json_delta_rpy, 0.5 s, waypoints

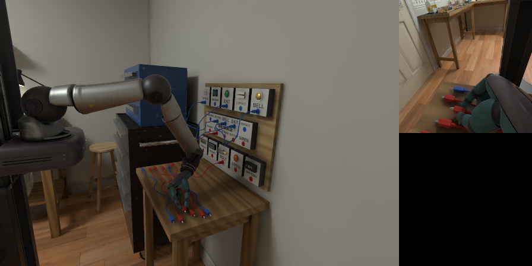R 465 -180 24, -1 -68 -74, -100 2 0, 1, tips 15 36 125, 16 58 126, 7 45 63, -10 42 57, -22 41 52. Base. Camera 200 -785 456, 46 86 -23, 89 -46 4

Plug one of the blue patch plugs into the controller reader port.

{"arm": {"position": {"x": -1.8, "y": 1.2, "z": -9.8}, "rotation": {"roll": 0.2, "pitch": 0.2, "yaw": -0.6}, "grip": 0.00, "thumb": {"thumb_x": 1.0, "thumb_y": 7.2, "thumb_z": -2.1}, "index": {"index_x": 0.8, "index_y": -6.2, "index_z": -1.9}, "middle": {"middle_x": 0.0, "middle_y": -1.0, "middle_z": 1.5}, "ring": {"ring_x": 0.0, "ring_y": 0.2, "ring_z": 0.9}, "little": {"little_x": 0.1, "little_y": -0.2, "little_z": 1.1}}, "base": {"forward": 0.1, "left": 0.0, "turn_left": 0.0}}
